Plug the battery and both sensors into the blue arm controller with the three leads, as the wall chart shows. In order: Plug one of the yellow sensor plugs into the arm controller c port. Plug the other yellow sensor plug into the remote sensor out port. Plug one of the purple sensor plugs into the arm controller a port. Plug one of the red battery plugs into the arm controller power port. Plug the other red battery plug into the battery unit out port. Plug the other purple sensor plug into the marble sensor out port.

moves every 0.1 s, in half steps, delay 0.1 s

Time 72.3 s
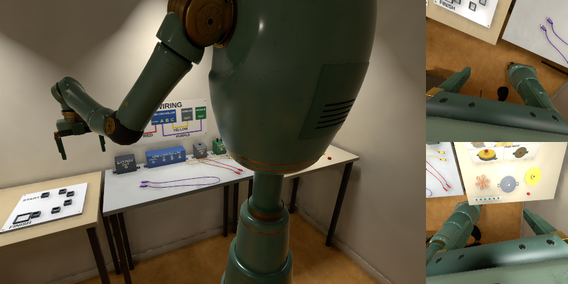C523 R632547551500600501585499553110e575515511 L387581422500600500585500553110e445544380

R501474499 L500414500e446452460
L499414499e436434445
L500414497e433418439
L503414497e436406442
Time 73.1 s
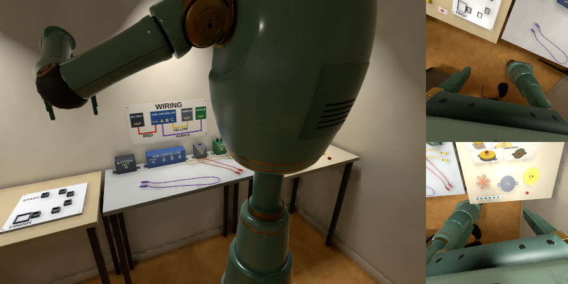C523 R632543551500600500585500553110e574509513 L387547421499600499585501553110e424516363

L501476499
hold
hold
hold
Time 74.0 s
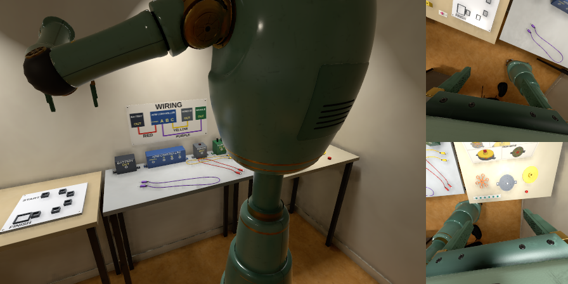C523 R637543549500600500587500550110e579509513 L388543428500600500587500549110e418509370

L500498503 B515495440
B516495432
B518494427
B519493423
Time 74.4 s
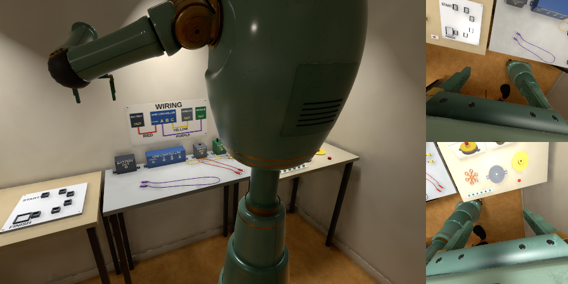C523 R656543540500600500593500536110e592509513 L392543458500600499593500536110e413509392

B519494422
B518494426
B517494432
B515495440
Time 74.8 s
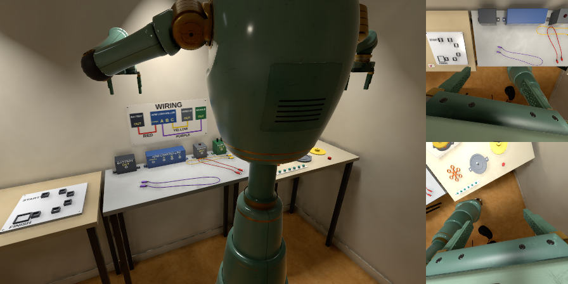C523 R681543521500600500599500515110e612509508 L405543499500600499599500515110e412509430

B512497450
B509497463
L497500497 B505498477
hold
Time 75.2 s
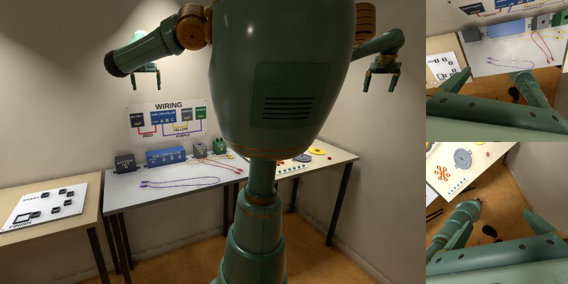C523 R696543504500600500600500499110e627509502 L420543525500600499600500499110e417509457

hold
hold
hold
hold
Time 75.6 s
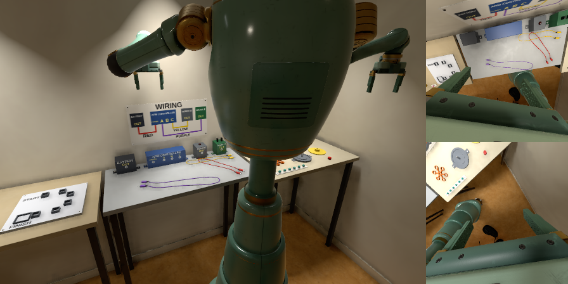C523 R697543502500600500600500498110e627509502 L421543526500600499600500498110e417509457

hold
hold
hold
hold
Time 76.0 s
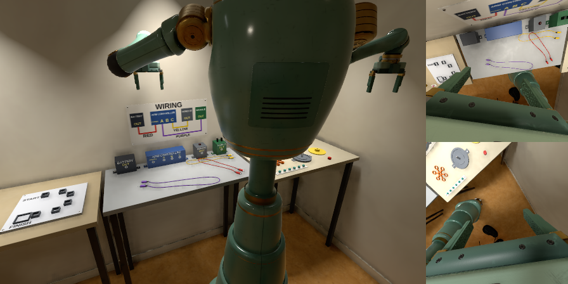C523 R697543503500600500600500498110e627509502 L421543526500600499600500498110e417509457

R500504500 L500504500e496496498
R500512500e500510500 L500510500e490492495
R500520500e500518500 L500518500e489494494
R500524500e499524501 L500524500e489502494
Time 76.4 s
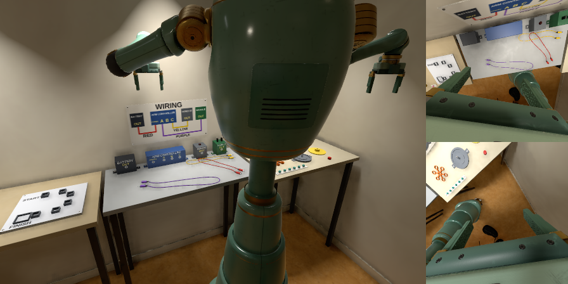C523 R697544503500600500600500498110e627510502 L421544526500600499600500498110e416508457

R500532497e500532503 L501532499e490512495
R500538497e500538503 L499538499e492522494
R500546500e500546500 L499546499e493528495
R500552500e499550499 L500550500e496532496
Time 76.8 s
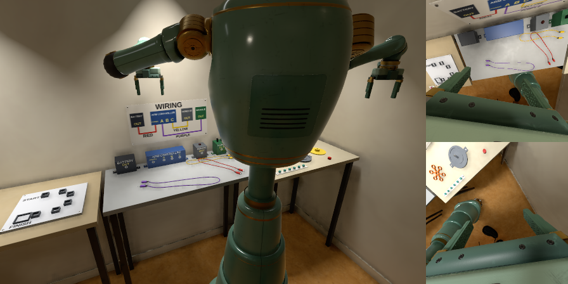C523 R697551503500600500600500498110e627516502 L421551526500600499600500498110e414510456

R500552500e499550499 L501550499e497532497
R501544499e500544500 L501546499e496532498
R500544500e501544501 L500544500e496534498
R500542500e500544503 L500542500e497536500
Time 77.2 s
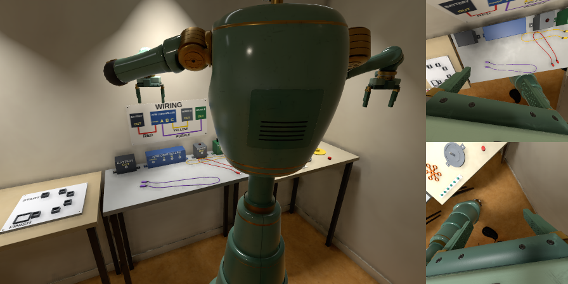C523 R697561503500600500600500498110e627526502 L421561526500600499600500498110e413517455

R500544500e500544503 L500542500e497536500
R501542499e500542503 L500544500e497536500
R500540497e500542503 L499542499e497536500
R499538499e500540506 L499538499e497536500
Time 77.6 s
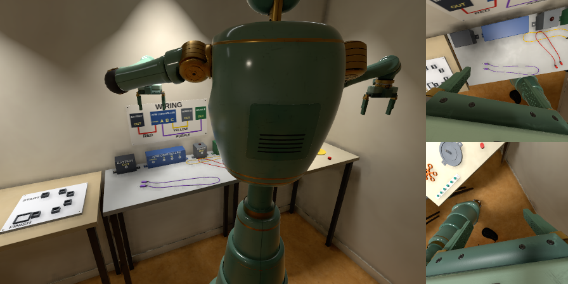C523 R697570503500600500600500498110e627536503 L421570526500600499600500498110e413525455

R500542500e500542506 L500540500e497536500
R500548500e501546504 L501546499e497540500
R500544500e501544504 L501544499e497538500
R500544500e500544506 L500544500e497538500
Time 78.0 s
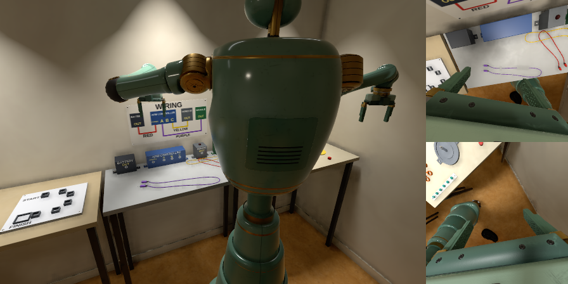C523 R697579503500600500600500498110e627545504 L421579526500600499600500498110e412532455

R500546500e500546506 L500546500e499540501
R500546500e500546506 L500548500e497540500
R500542500e500544506 L500542500e497538500
R501540499e501542507 L499540499e497536500
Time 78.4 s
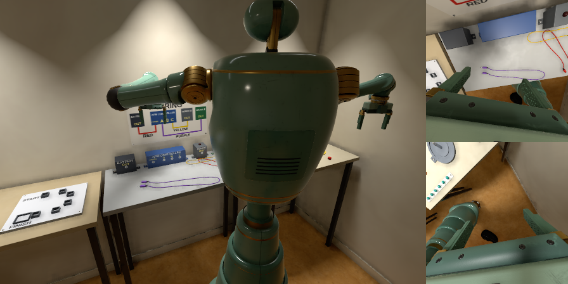C523 R697589503500600500600500498110e627554505 L421589526500600499600500498110e411540455

R501544499e501544507 L500542497e497538500
R500544497e500544508 L501544499e497538500
R500544500e500546508 L500544500e497538503
R500546500e500546508 L500546500e497538503
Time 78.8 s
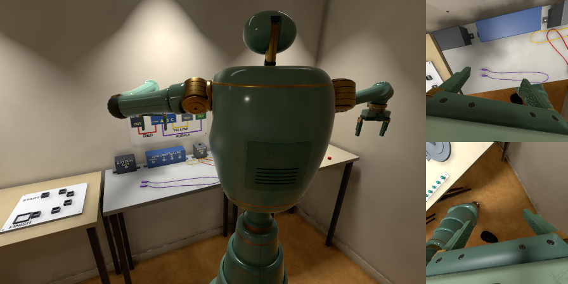C523 R697598503500600500600500498110e627563506 L421598526500600499600500498110e411548455

R500546500e500546508 L500546500e499538501
R500542500e500542508 L500542500e499536501
R500542500e500542508 L499542499e499534501
R500540497e501542510 L501540499e497532500
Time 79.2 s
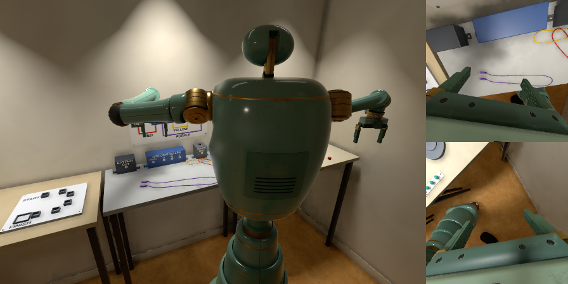C523 R697607503500600500600500499110e627572508 L421607526500600499600500498110e410556455

R500542497e501544510 L501542499e496532501
R500544500e501546510 L500544500e497534503
R500542500e500544511 L499544499e497534503
R500542500e501542513 L499542499e497532500
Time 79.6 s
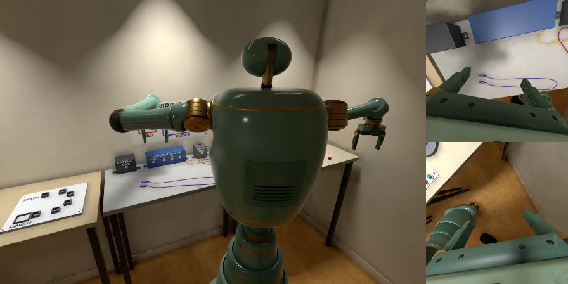C523 R697616503500600500600500499110e627581510 L421616526500600499600500498110e410563455

R500544500e501542513 L500542497e497532503
R501544499e501544513 L501542499e497532503
R501542499e501542513 L500542500e497530503
R500540500e502540514 L500540500e497528503
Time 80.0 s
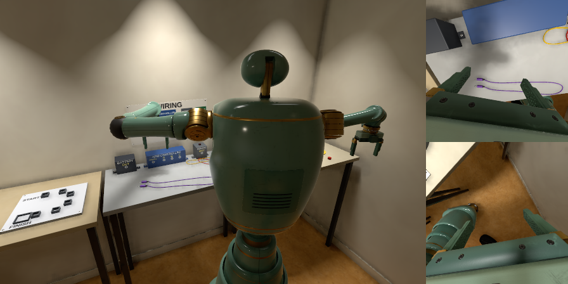C523 R697625503500600500600500499110e627590512 L421625526500600499600500498110e409570455

R499536499e502538517 L499536499e499526501
R500528497e502530517 L500528500e499522501
R501520499e502520511 L501520499e499514501
R501512499e503512506 L501512499e500508500
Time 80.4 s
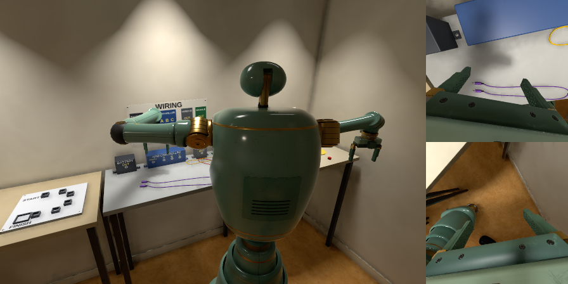C523 R697633503500600500600500498110e628598516 L421633526500600499600500498110e408575455

hold
L499502499
hold
hold
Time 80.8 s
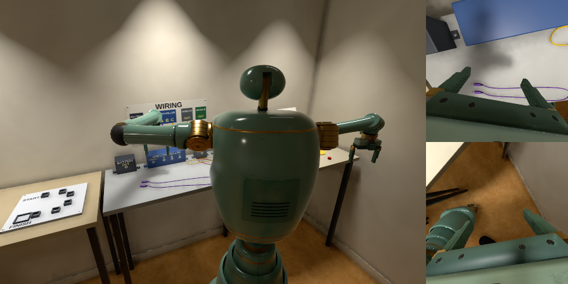C523 R697634503500600500600500498110e628599516 L421634526500600499600500498110e408576455

L501500499
L501500499500500500460
L513502505500504500460
L528504512500510500460
L560508529500524500460
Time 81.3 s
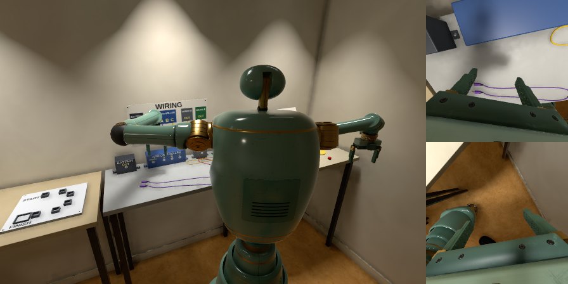C523 R697634503500600500600500498110e628599516 L423635527500600499600500496059e409578456

L590512545500536500469
L611514556500542500500
L618516557500544500500
L619514559500546500500
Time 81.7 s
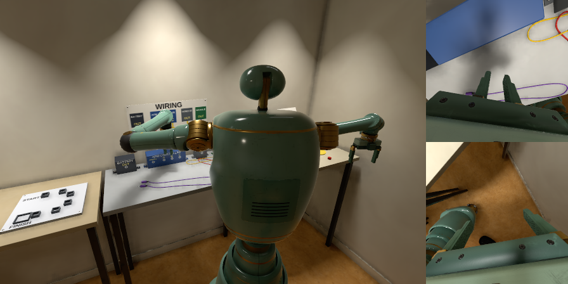C523 R697634503500600500600500498110e628599516 L441637536500600499596500471028e415595473

L619514559500548500500
L619514559500546500500e575548594
L619516559500546500500
L619516559501546499500
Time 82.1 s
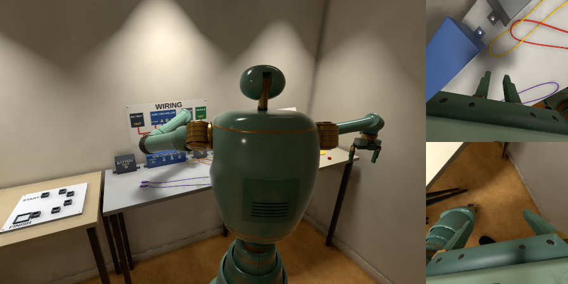C523 R697634503500600500600500498110e628599516 L463640547499600499583500445028e426602488

L619516559501546499500
L619516559501546499500
L618514557501546499500
L619514556501546499500
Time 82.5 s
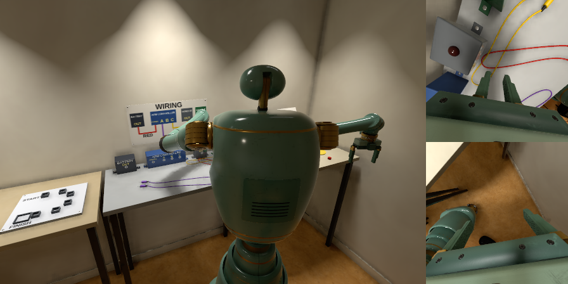C523 R697634503500600500600500498110e628599516 L488643560500600498560499420028e446607505

L618516554503544500500
L615516551504546499500
L607514545503546497500
L588512539501540499500
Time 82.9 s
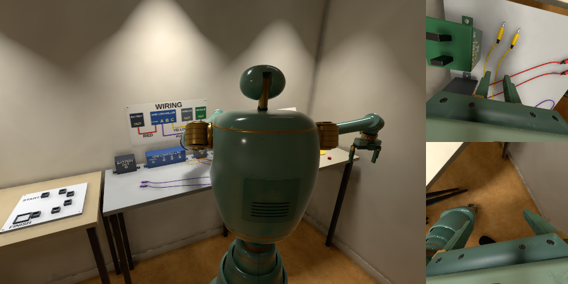C523 R697634503500600500600500498110e628599516 L512646571499600499531499405028e471609515

L565510532501530499500
L537508526503518497500
L515504519503508497500
L500502511
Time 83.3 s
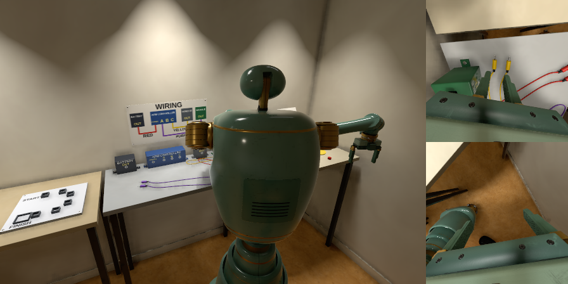C523 R697635503500600500600500498110e628599516 L527648578500600499508499400028e488605519

hold
L499502499
hold
hold
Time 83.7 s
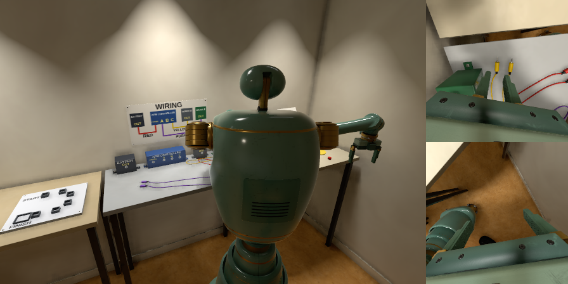C523 R697634503500600500600500498110e628599516 L527648579500600500507500400028e489604519

hold
L500522500
L501546499
L501562499
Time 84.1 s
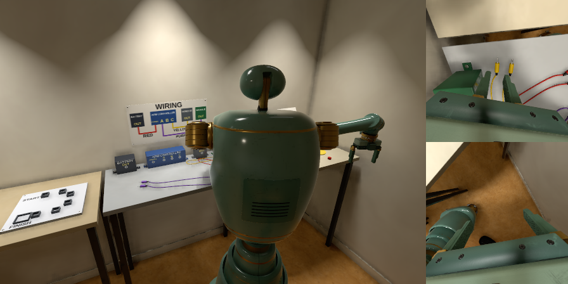C523 R697634503500600500600500498110e628599516 L527651579500600499508499400028e489605519

L501562499
L500544500
L499524499
L499508499
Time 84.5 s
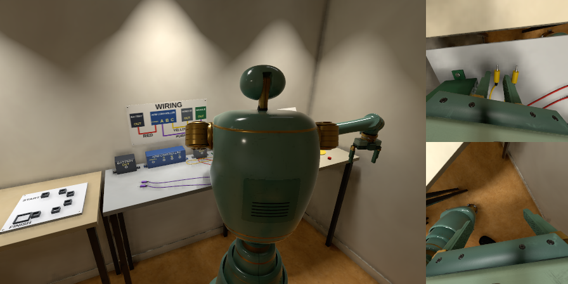C523 R697634503500600500600500498110e628599516 L528662579500600499508499400028e491608517

hold
hold
L500498500501502501472
hold
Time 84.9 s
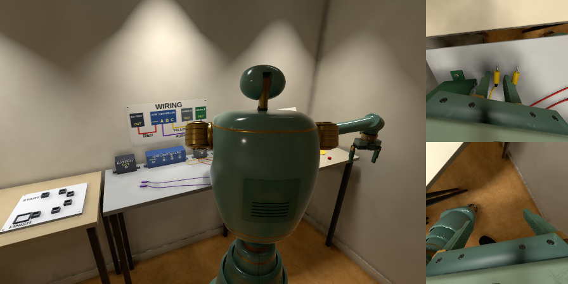C523 R697634503500600500600500498110e628599516 L528662579500600500507500400013e491609517

L500498500500500500500
hold
hold
hold
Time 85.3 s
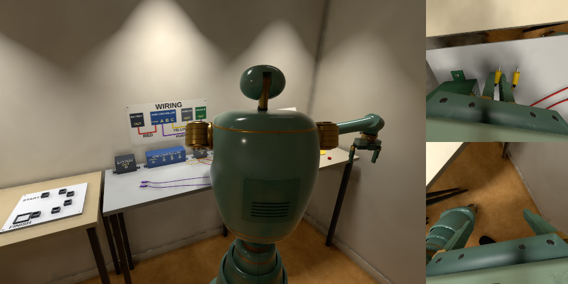C523 R697634503500600500600500498110e628599516 L528662579500600500507500400011e491608517

hold
hold
hold
L500498497
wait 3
L500486500
L500468500
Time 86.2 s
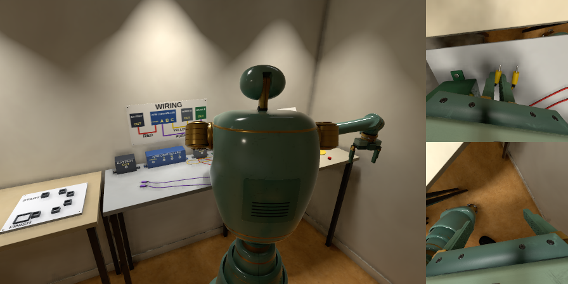C523 R697634503500600500600500498110e628599516 L528662579500600500507500400011e491609517

L499442499
L497428497
L488440490500492500500
L471460480499478501500
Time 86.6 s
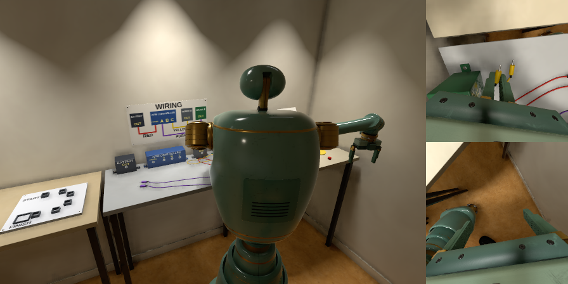C523 R697634503500600500600500498110e628599516 L527650579500600500508500400011e489606518

L439482464497456500500
L412492448499438499500
L394500435497428500500
L390502433497424500500
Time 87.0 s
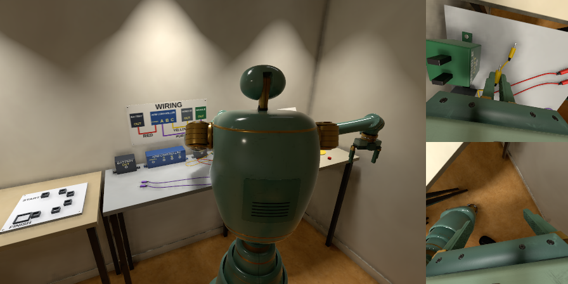C523 R697634503500600500600500498110e628599516 L511647569500600501546501411011e468611513

L388502435497422500500
L389500436496422498500
L388500437496422498500
L385500440497422500500
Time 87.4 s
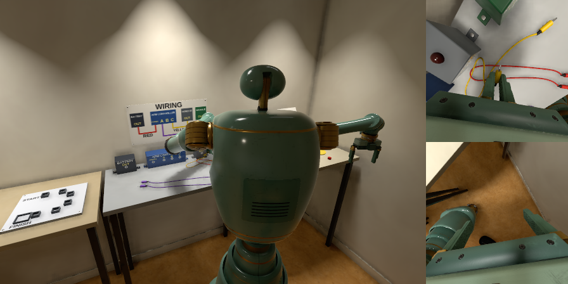C523 R697635503500600500600500498110e628599516 L491647558500600501582500443011e449610505

L385500446497422500500e408478427
L383500450497420500500e418476423
L390502460497422500500
L401506472499426501500
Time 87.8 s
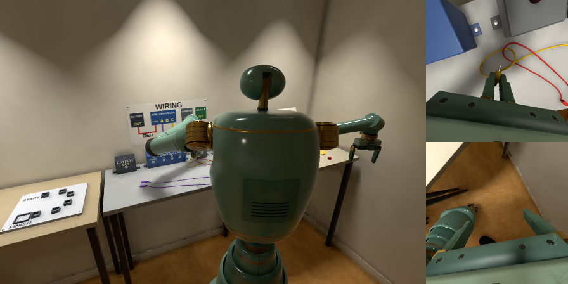C523 R697634503500600500600500498110e628599516 L468647547500600500600500496011e429606490

L421522491500436500500
L446534506500450500500
L470530509500470500500
L488516505501488501500
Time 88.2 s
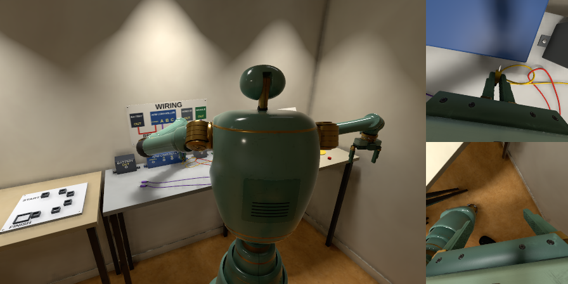C523 R697634503500600500600500498110e628599516 L453652546500600499593500537011e422602481

L496506504
L498500504
L498498504
hold
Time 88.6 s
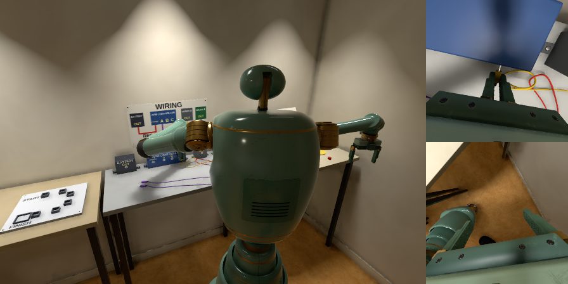C523 R697634503500600500600500498110e628599516 L452654547500600500592500539011e422603481

L500500500
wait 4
L497500500
L494500503503500500500
L494500505504500502500
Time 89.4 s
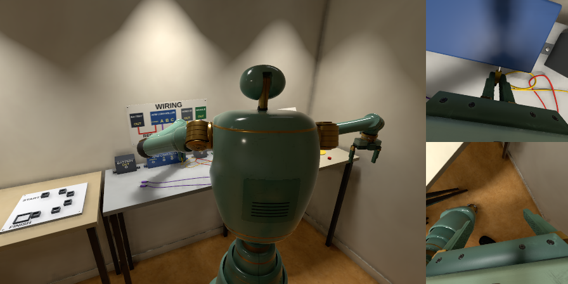C523 R697634503500600500600500498110e628599516 L452654548500600500592500539011e422603481

L496500504
L495500507
L497500508
L495498510
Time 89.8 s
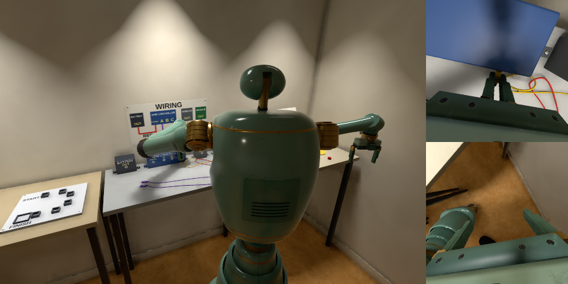C523 R697634503500600500600500498110e628599516 L450654549499600502592500539011e422603481

L495498510
L495498510
L495496513
L495496513
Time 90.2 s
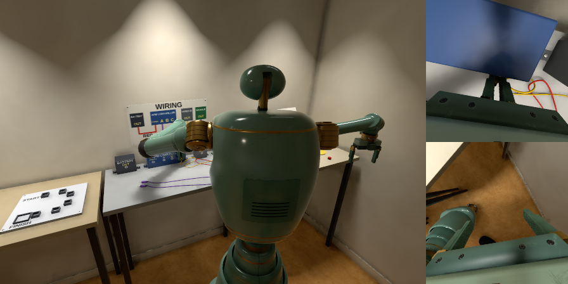C523 R697634503500600500600500498110e628599516 L450654551499600501592500539011e423604483

L495496513
L495496513
L492496515
L492496518
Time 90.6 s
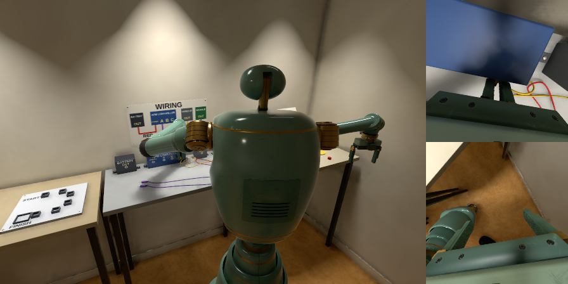C523 R697634502500600500600500498110e628599516 L449654552499600500592500539011e424604484

L494496517
hold
hold
hold
L498496504
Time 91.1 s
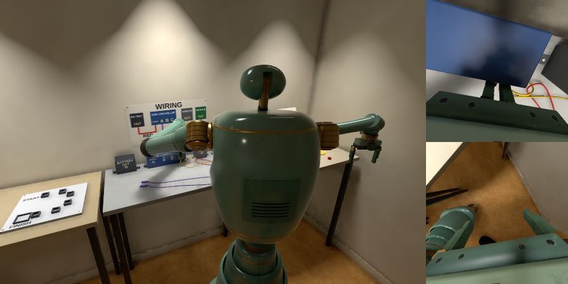C523 R697634502500600500600500498110e628599516 L449654553499600500592501539011e425604485

L500496497
L502496496
hold
hold
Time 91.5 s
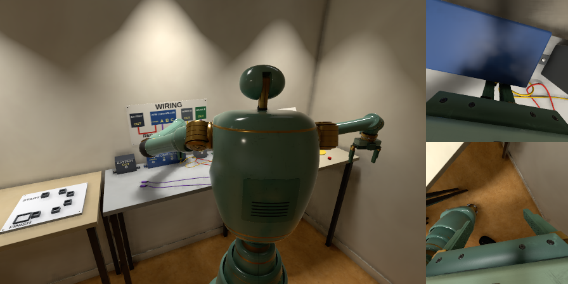C523 R697634503500600500600500498110e628599516 L449654553499600501592500539011e424604484

L501496499500500500517
hold
L501494499
L500492497
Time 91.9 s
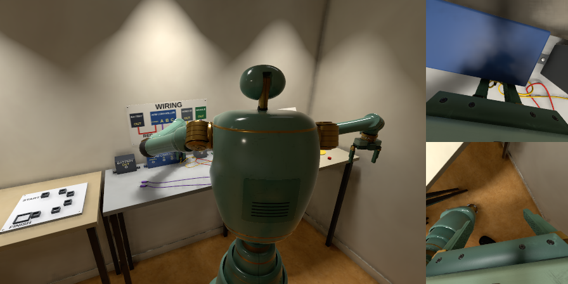C523 R697634503500600500600500498110e628599516 L449654553499600501592500539028e424604484

L500484497500502500500
L507476496500506500500
L538472495500522500500
L574474495500540500500e519508523
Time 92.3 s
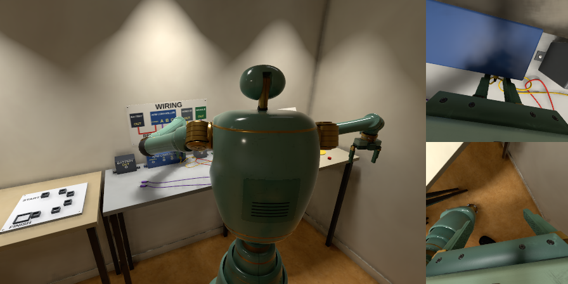C523 R697634503500600500600500498110e628599516 L450650552499600502593500536028e423603484

L605484504500558500500e539522543
L620494515500568503500e557526559
L628500524499570501500e572526567
L629500528499572501500e582522568
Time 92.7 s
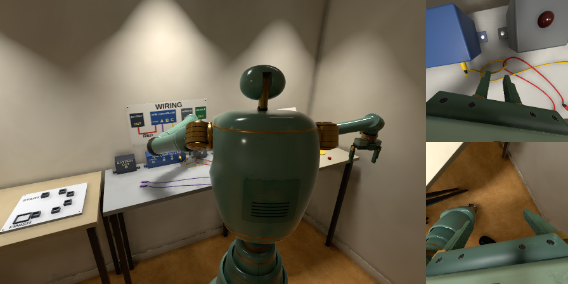C523 R697634503500600500600500498110e628599516 L475648555499600502599501488028e434607496

L629498531500572500500e591520566
L627498532500572500500e599518561
L625500535500570500500e607514554
L625500535500570500500e613508549
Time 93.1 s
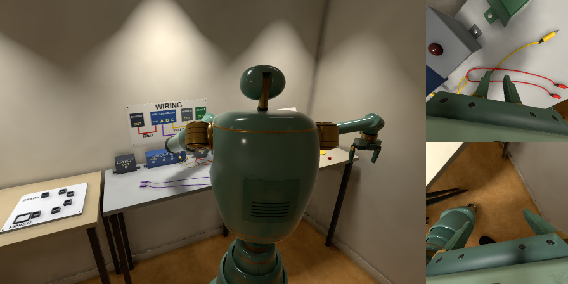C523 R697634503500600500600500498110e628599516 L502648562499600501580501440028e455610509

L619500532500572500500e614506539
L606498530500568500500e608502529
L585498525500558500500
L564498520501546499500
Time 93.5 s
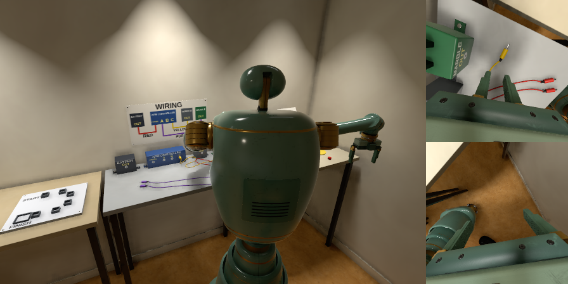C523 R697635503500600500600500498110e628599516 L522648567499600500547500412028e473611515

L536500513503528500500
L517500506
L504500502501502499500
hold
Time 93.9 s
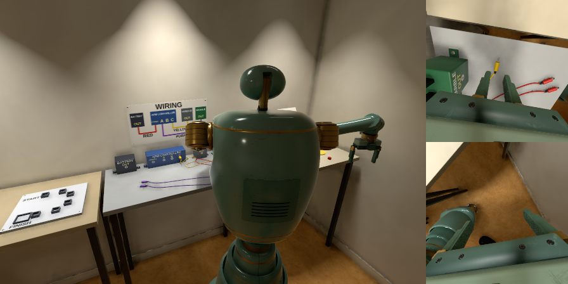C523 R697634503500600500600500498110e628599516 L530647570499600501531501405028e483609517

hold
hold
L499524501
L500548503
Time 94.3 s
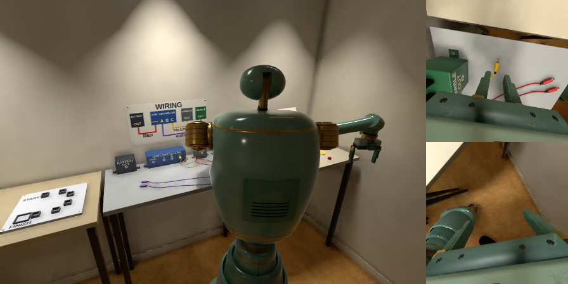C523 R697634503500600500600500498110e628599516 L529648570500600501531501405028e483610517

L501564501
L499562501
L500546500
L500524500
